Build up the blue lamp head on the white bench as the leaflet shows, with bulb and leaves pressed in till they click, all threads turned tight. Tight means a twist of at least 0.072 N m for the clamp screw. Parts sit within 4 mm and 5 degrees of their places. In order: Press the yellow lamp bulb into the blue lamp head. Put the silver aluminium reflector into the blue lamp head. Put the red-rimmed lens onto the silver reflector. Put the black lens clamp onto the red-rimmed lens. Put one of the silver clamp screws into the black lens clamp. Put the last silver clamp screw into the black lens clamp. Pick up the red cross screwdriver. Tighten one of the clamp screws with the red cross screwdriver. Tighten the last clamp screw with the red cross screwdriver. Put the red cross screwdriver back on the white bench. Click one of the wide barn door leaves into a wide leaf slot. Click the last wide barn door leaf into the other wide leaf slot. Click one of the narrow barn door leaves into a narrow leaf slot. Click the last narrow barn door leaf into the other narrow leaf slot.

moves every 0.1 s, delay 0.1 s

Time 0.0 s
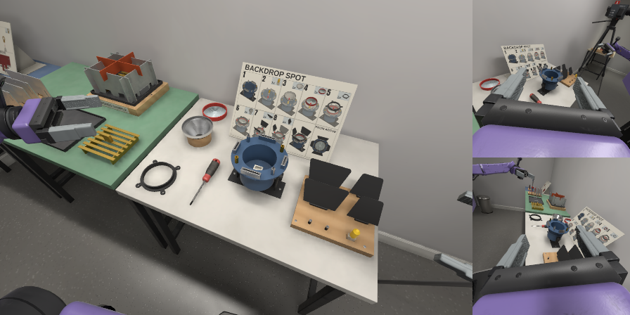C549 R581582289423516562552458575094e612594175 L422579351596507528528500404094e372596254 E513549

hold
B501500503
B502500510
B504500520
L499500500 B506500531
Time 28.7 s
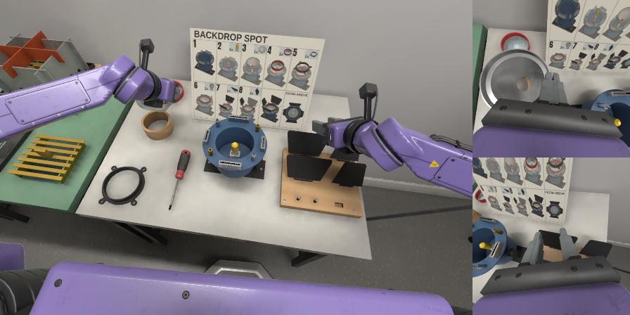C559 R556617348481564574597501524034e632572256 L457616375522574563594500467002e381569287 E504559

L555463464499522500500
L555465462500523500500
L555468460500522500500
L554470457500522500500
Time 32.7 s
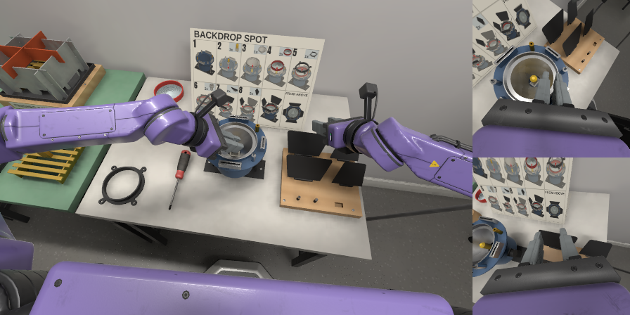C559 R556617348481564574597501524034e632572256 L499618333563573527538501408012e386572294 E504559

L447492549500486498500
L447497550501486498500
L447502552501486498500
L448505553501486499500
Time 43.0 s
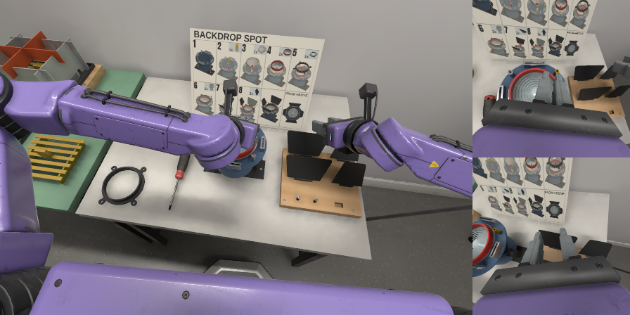C559 R556617348481564574597501524034e632572256 L504612346528564571594497465011e406562308 E504559

L432502528500495501513
L429510521500495501500
L428515515501495501500
L428520507501496500500
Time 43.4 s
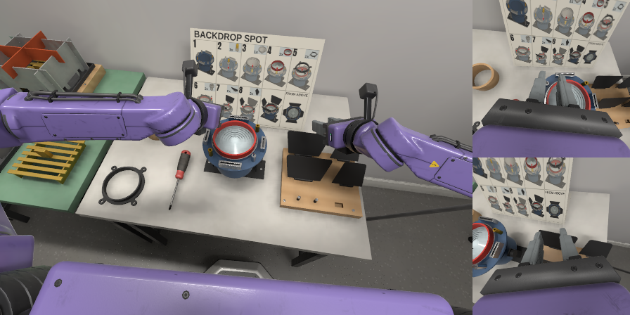C559 R556617348481564574597501524034e632572256 L483611355524565572595498470024e389564296 E504559

L429523501500495500500
L430524494500495501500
L431525489500495501500
L432527484500495501500
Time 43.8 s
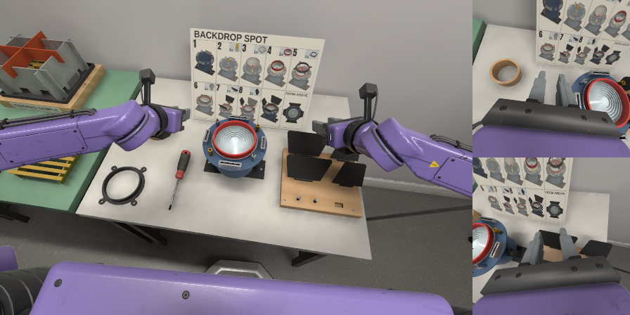C559 R556617348481564574597501524034e633572256 L460618356520564574597498475024e375570277 E504559

L433528480500495501500
L435528476500495501500
L437528472500495500500
L438529469500495500500e499506426
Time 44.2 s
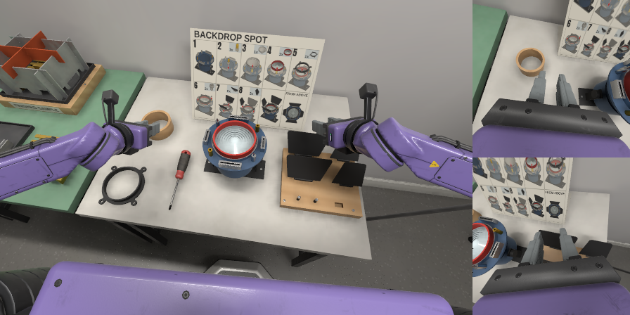C559 R556617348481564574597501524034e632572256 L437627350516564575598499480024e368576254 E504559

L440530467500495500500e504501428
L441530464500495501500e510496434
L443531462500495501500
L446533462500495501500
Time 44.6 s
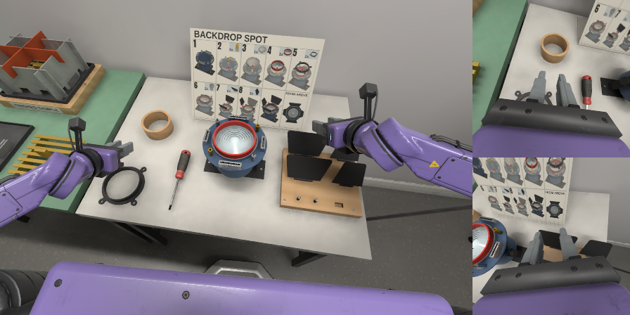C559 R556617348481564574597501524034e632572256 L417636340512564576599499486024e368577230 E504559

L449535463500496500500
L457533468499496500500
L467527475499497500500
L480518484
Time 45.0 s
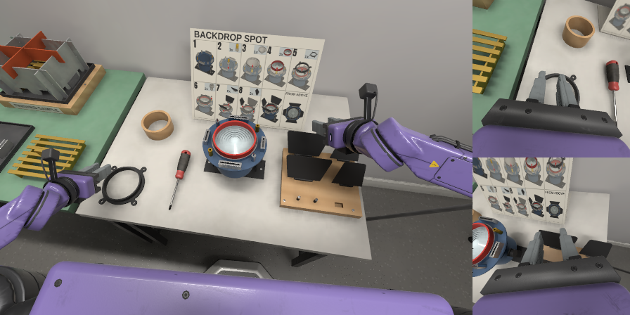C559 R556617348481564574597501524034e632572256 L401647327508564576600500491024e374575214 E504559

hold
hold
hold
hold
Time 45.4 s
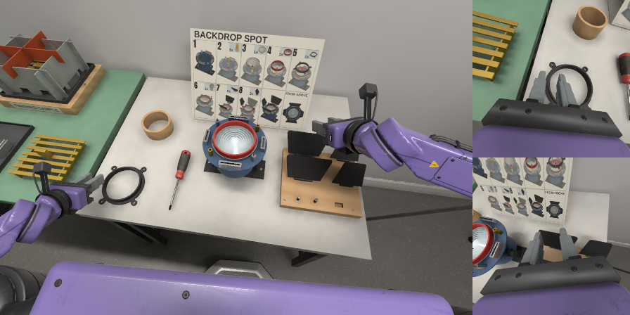C559 R556617348481564574597501524034e632572256 L395652323506565576600500492024e375575210 E504559

L501507503
L502514507
L502520509
L501521510
L501519508
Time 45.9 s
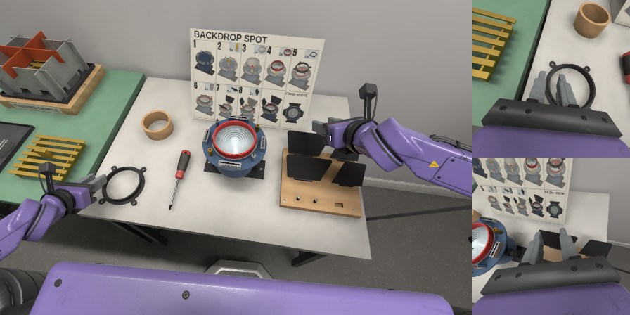C559 R556617348481564574597501524034e632572256 L396655325506565576600500492024e374579212 E504559

L501514506
L501508504
hold
hold
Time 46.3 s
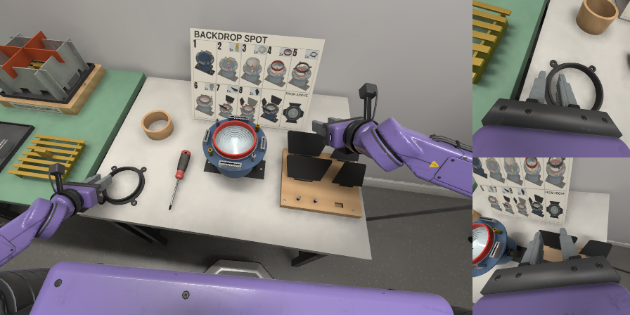C559 R556617348481564574597501524034e632572256 L396661327506565576600500492024e374583215 E504559

L500500500501500501475
hold
hold
hold
